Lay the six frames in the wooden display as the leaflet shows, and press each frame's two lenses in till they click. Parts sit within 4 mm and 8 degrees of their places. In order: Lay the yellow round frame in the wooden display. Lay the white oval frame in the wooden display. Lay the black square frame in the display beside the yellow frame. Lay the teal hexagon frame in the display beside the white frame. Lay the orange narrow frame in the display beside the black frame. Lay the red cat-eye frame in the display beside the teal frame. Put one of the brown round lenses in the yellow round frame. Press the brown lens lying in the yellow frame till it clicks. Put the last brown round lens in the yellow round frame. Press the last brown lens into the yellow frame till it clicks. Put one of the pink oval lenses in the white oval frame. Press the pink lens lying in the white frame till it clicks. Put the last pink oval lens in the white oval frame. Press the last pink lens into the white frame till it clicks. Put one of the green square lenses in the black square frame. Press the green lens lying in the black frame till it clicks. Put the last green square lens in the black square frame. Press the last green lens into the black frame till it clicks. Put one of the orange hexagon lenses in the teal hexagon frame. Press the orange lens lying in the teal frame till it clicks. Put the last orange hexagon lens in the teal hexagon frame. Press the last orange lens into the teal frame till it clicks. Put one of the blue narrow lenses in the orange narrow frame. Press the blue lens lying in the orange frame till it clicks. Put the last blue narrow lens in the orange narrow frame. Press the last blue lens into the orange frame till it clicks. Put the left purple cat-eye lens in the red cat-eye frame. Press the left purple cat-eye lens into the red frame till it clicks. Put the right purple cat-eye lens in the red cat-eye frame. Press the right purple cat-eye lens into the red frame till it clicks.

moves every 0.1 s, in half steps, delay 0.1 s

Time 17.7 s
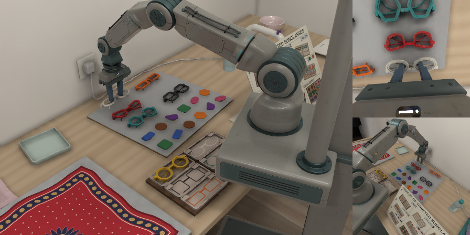C536 R436719587499600500436500423039e490606539

R614494429500506500500
R618498428502506499500
R620498427501506497500
R621500426499508498500
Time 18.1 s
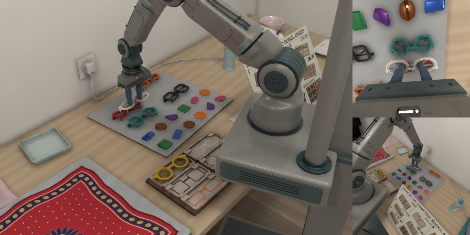C536 R458718573499600501433500426039e498588533

R620500427499508498500
R619500430499506498500
R605498437499506498500
R589500446
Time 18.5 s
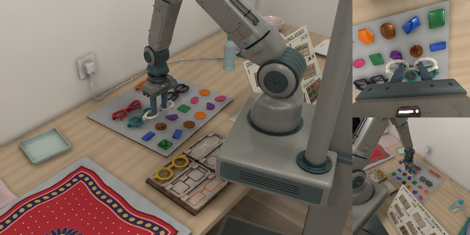C536 R482718557500600501430500429039e506577531

R563500461499504498500
R541500474
R519500489
hold
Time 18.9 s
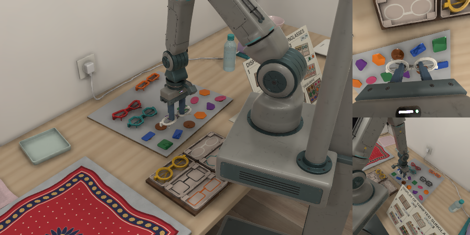C536 R494717550500600500428500431039e510574531

hold
hold
hold
hold
B499500500
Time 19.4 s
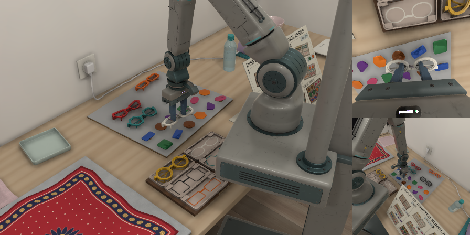C536 R494718550500600500428500431039e510574532

B497500502
B495500504
B494500506
B493500507
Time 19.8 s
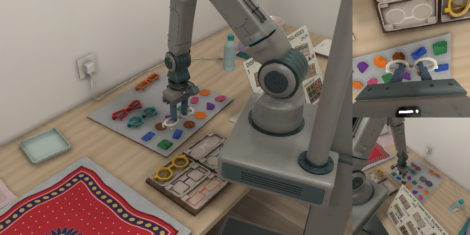C536 R495718548500600500428500430039e511574530

B492500508
B490500509
B490500509
B489500509
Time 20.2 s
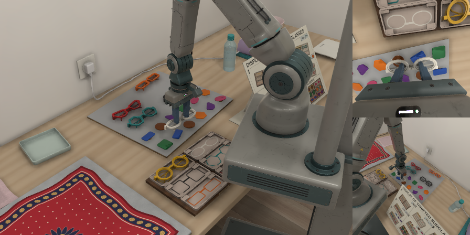C536 R497718545500600500430500428039e514574527

B489500510
B489500510
B490500510
B490500508
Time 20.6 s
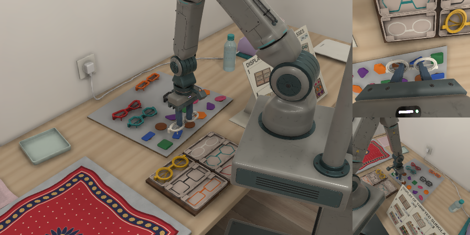C536 R500718541500600500432500427039e517574524

B491500508
B492500507
B493500506
B495500504
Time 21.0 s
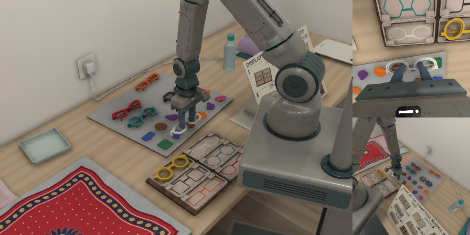C536 R502718538500600500434500425039e519574521

B496500503
hold
B495500504
B484500514
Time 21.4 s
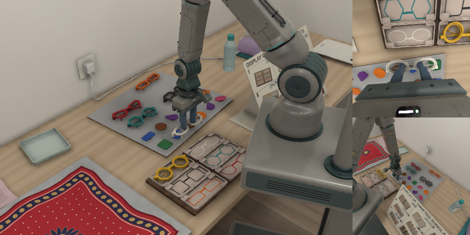C536 R503718537500600500434500425039e520574520

B468499527
R505496497 B458499537
R502496496 B460499535
B472499524
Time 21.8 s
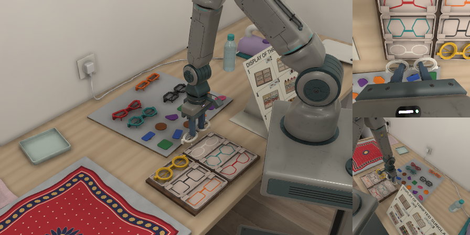C536 R513717524500600500441500419039e531574509

hold
R497502502
hold
R501500502
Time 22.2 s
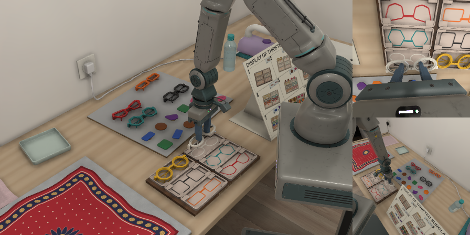C536 R514718522500600500442500418039e534574507

hold
hold
hold
hold
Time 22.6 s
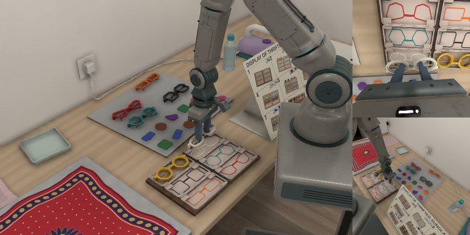C536 R515717523500600500442500418039e534574508

hold
R503504505500506500500
R508512509500514500500
R510522510500518500500
R508528509500516500500
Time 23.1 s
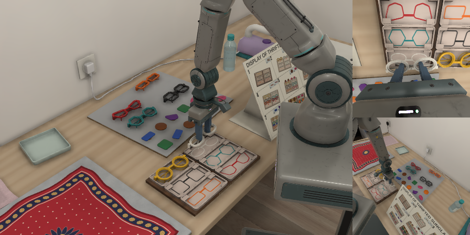C536 R516719524500600500437500422039e533576510

R505534504500510500500
R504536502
R503532501500502500500
R500522500
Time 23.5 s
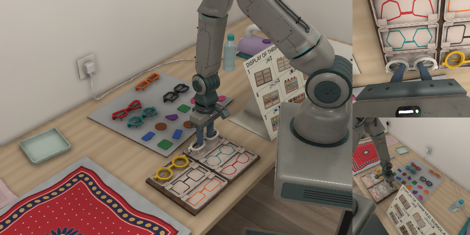C536 R517725524500600500433500426039e530580513

R500512500
R498504501500500500519
hold
R500500500
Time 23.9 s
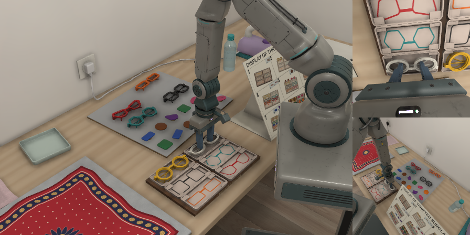C536 R517728524500600500432500426058e528583515

hold
hold
hold
R500482500
R499466506
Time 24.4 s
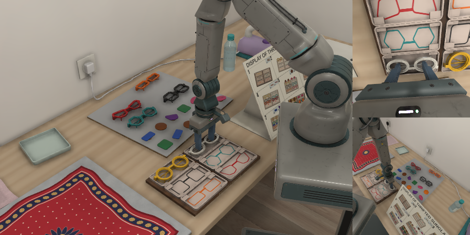C536 R517727524500600500432500426058e529582515

R494454519
R489456540500498500500
R476470575500496500500
R469488602500494500500
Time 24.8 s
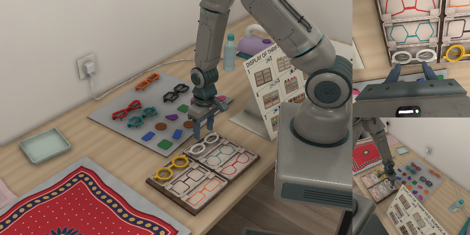C536 R514719532500600500433500425058e534577514

R463500623500494500500
R460502632500494500500
R460500635500494500500
R460500635500494500500
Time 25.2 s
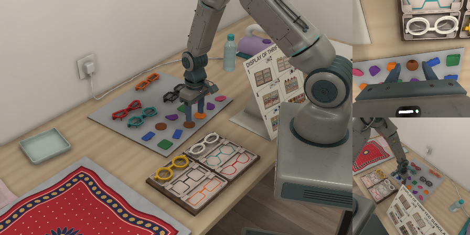C536 R507719559500600500437500423058e534584526

R460502635501494502500
R460502635501494502500
R460504635501494502500
R461506629500494500500
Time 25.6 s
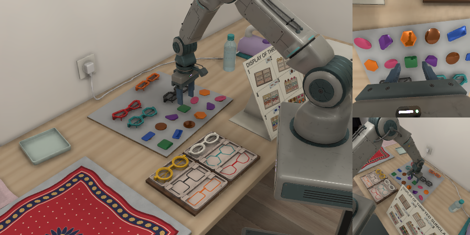C536 R500719587500600500440500420058e534596539

R464512617500496500500
R469516599501496502500
R479518571
R486518544501498502500
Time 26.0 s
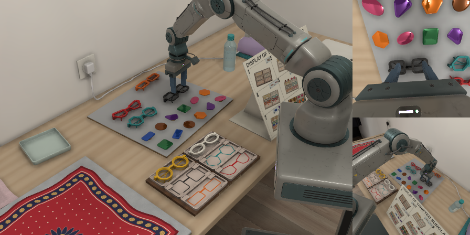C536 R494722608501600500442500418058e534612549

R492514520
R495508506
R498504501
hold
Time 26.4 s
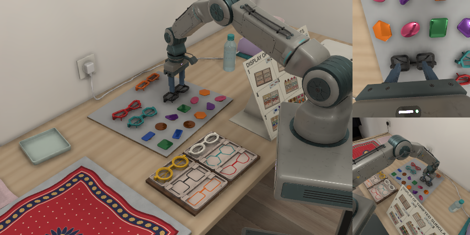C536 R493724610500600500443500418058e534615550

hold
hold
R498502497
R497508495
R497516495
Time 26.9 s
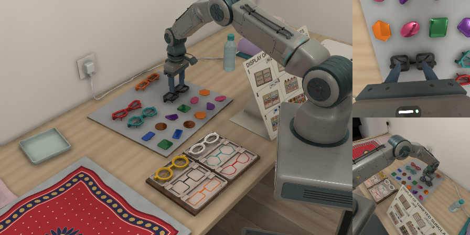C536 R493725610500600500443500418058e533616550

R498520497
R499518498
R499516498
R500510500
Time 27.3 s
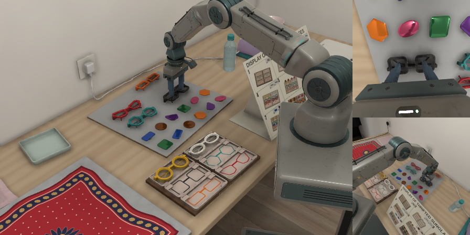C536 R492729610500600500443500418058e533618551

hold
R500500500
R502500499500498500460
R500500500500498500460
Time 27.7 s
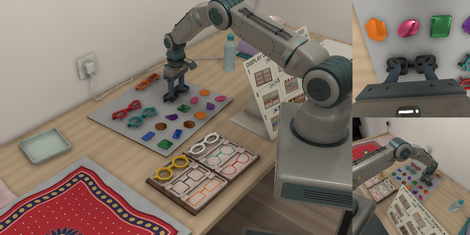C536 R492729609500600500443500418046e533619551

R500500500500500500460
R500500500500500500490
R500500500500500500490
R500498500500500500490
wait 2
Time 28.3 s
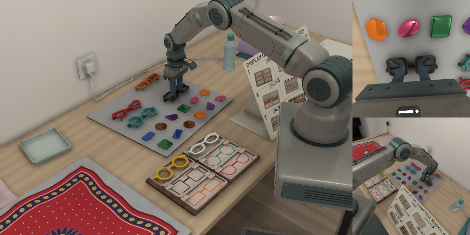C536 R492729610500600500443500418034e533619551

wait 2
R501482497
R502464492
R502444472
R506442445500502500500
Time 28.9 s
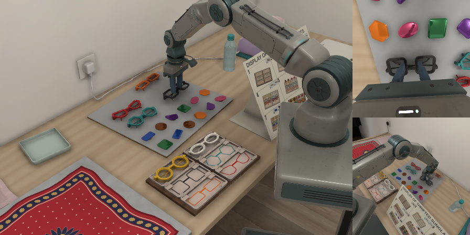C536 R493723607500600500443500418034e533612549

R508456409500504500500
R511480383
R513494367499504498500
R514498362499504498500
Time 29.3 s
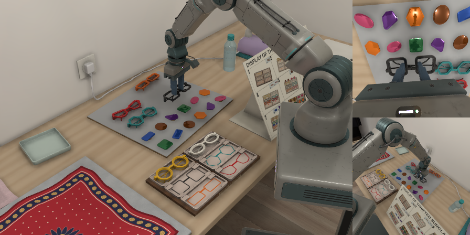C536 R494717585500600500441500419034e532596537

R515498360499504498500e485444423
R514500359500504500500
R514500362500506500500
R514500362
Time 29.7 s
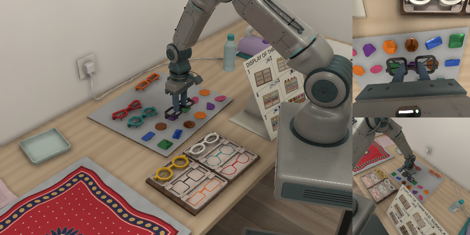C536 R496717556499600500439500421034e530585521

R514498362499504498500
R512498360499504498500
R514500362499504498500
R514500362500504500500
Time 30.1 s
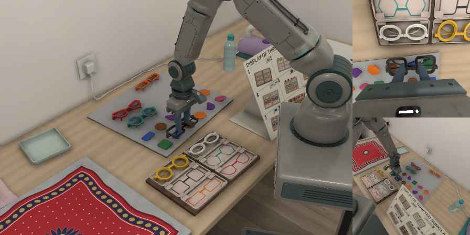C536 R498717528500600500436500423034e528579505

R514500362500504500500
R514500362500504500500
R513502367499504498500
R512504377500504500500
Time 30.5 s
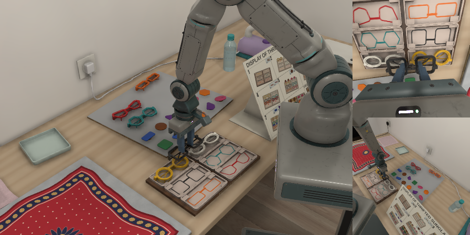C536 R500717500500600500434500425034e527576487

R511512400
R508516427500502500500
R505520458
R501518480
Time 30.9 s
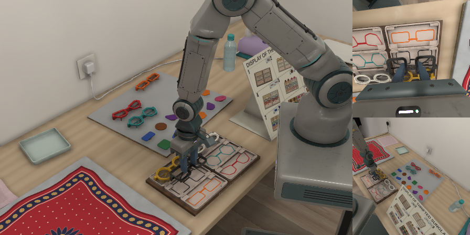C536 R502720483500600501433501426034e526578475

R500514493
R500508500
hold
hold
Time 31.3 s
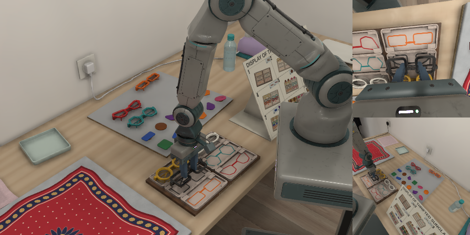C536 R502722483500600500433500426034e525579475

R500500500
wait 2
R497504499
R497510499
R497518499
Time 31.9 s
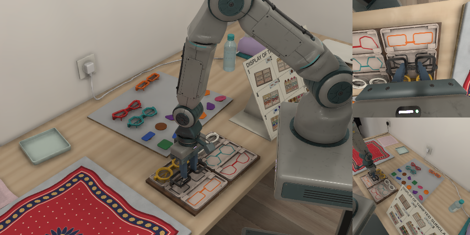C536 R501723482500600500433500426034e524580475

R498522501
R498522501
R500518500
R500512500
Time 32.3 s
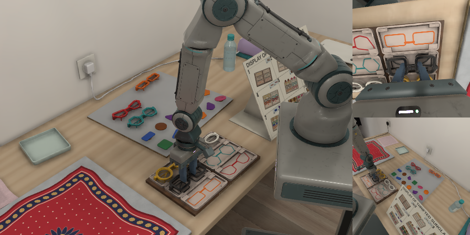C536 R501728482500600500433500426034e521584477

R500506500500500500524
hold
hold
hold
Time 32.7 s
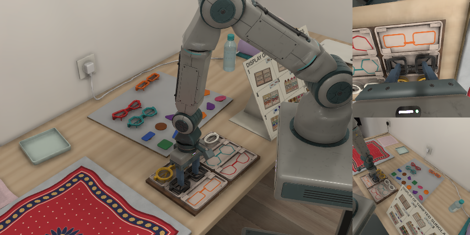C536 R501729482500600500433500426058e520584477

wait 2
R498482501
R498462504
R489452520
R480456541
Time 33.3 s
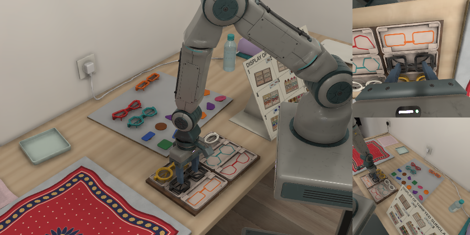C536 R501724483500600500433500426058e524580476

R462472575
R449490601500498500500
R439500623
R435502628498496501500
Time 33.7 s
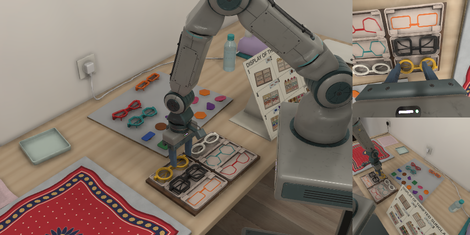C536 R493719500500600500433500425058e524580487

R436500629
R436500629500498500500
R435500630500498500500
R434502629500498500500
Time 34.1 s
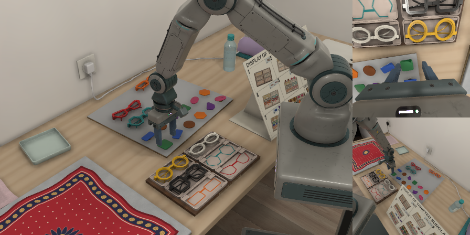C536 R480719527500600500435500424058e520588502

R435504630501498502500
R437506627501498502500
R442510616501496502500
R450514600
